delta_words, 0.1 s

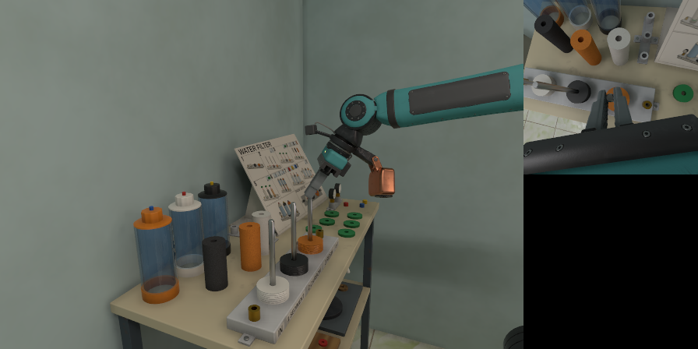R 114 240 813, -54 84 5, 9 0 100, 11. Camera 421, -1 23 97, 100 3 0

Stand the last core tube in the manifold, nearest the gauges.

R away 1 tipaway 0 open 17
